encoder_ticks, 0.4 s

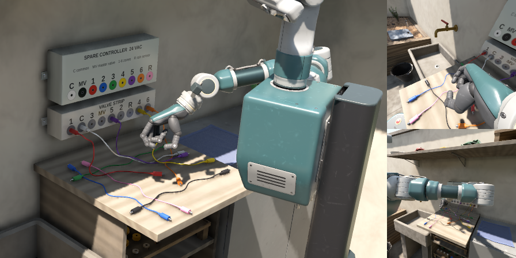R joints 71 84 -87 122 96 -35 18, 429 -193 134, -16 43 -89, 94 35 -1, 10, tips 18 29 106, 18 65 108, 6 43 74, -10 40 66, -21 39 60. Torso joints 728. Base. Camera -255 1251 864, 35 -86 -38, -91 -41 9
2859,3009,1061,3438,3141,1647,2257,10,18,29,106,18,65,108,6,43,74,-10,40,66,-21,39,60,728,0,0,2048

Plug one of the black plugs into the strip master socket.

2800,2962,1050,3569,2583,1618,2932,11,17,28,106,18,65,108,6,43,75,-10,40,66,-21,39,60,728,0,0,2048
